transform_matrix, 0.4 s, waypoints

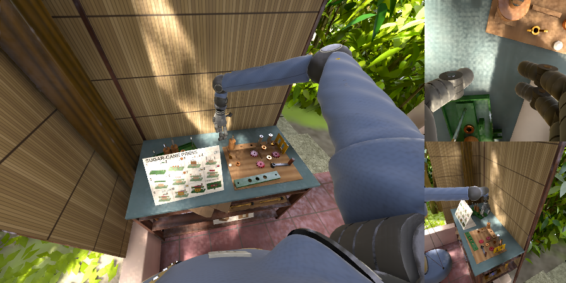R 831 -229 192, 1 0 -100, -99 -14 -1, 56, tips 0 -40 177, 15 38 178, -15 39 178. Base. Head -13 46. Camera 138 -24 867, 68 -15 -72, -22 -98 0
matrix: 0.139 -0.990 0.005 0.831 -0.990 -0.139 -0.002 -0.229 0.003 -0.005 -1.000 0.192; gripper: 0.056; thumb: 0.000 -0.040 0.177; index: 0.015 0.038 0.178; middle: -0.015 0.039 0.178
base: 0.000 0.000 0.000
head: -0.222 0.798

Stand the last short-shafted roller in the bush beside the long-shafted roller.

matrix: 0.099 -0.995 -0.001 0.826 -0.995 -0.099 -0.002 -0.321 0.002 0.001 -1.000 0.164; index: 0.015 0.039 0.178
head: -0.219 0.798
